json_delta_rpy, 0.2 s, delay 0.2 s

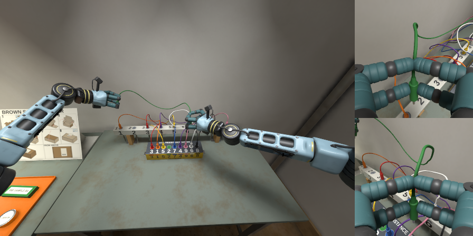R 624 -73 1054, 75 66 -11, 66 -75 0, 0, tips 19 -5 108, 19 6 108, -19 10 107, -19 -11 107. L 709 272 1104, 64 -63 -44, -70 -71 -1, 0, tips 19 5 108, 19 -7 108, -19 -11 107, -19 11 107. Base. Camera 142 -3 1392, 81 -3 -59, -3 -100 0

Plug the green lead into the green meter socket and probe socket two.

{"right": {"position": {"x": -10.5, "y": 33.0, "z": -25.1}, "rotation": {"roll": 1.4, "pitch": -1.9, "yaw": -7.3}}, "left": {"position": {"x": -5.3, "y": -11.4, "z": -21.6}, "rotation": {"roll": -2.8, "pitch": -3.5, "yaw": 4.0}}}
